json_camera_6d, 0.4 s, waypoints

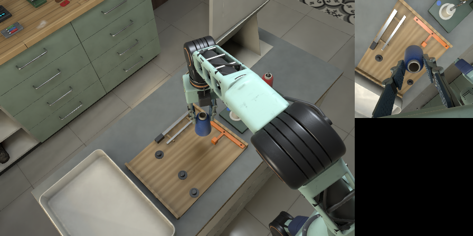R 81 -6 894, 9 53 85, 98 -18 0, 43. Base. Camera 968, -9 -53 -84
{"arm": {"position": [0.081, -0.006, 0.894], "rotation": [-0.151, -0.833, 0.533, 0.984, -0.177, 0.002], "gripper": 0.043}, "base": [0.000, 0.000, 0.000]}

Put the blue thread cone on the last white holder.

{"arm": {"position": [0.189, -0.121, 0.898], "rotation": [-0.150, -0.834, 0.531, 0.984, -0.178, 0.000], "gripper": 0.034}, "base": [0.000, 0.000, 0.000]}
